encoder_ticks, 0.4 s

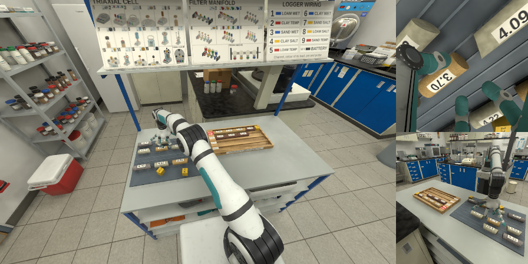R joints -23 63 49 1 71 -151, 716 278 942, -5 -1 -100, -99 11 5, 53, tips 0 -34 147, 113 -36 129, 20 28 147, -20 27 146, -112 -36 130. Torso joints 711. Base. Camera 26 174 1663, 72 -14 -68, -18 -98 0
1790,2761,2602,2056,2861,330,53,0,-34,147,113,-36,129,20,28,147,-20,27,146,-112,-36,130,711,0,0,2048

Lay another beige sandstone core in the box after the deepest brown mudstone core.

1774,2790,2558,2063,2872,271,53,0,-34,147,113,-36,129,20,28,147,-21,27,146,-114,-37,128,711,0,0,2048
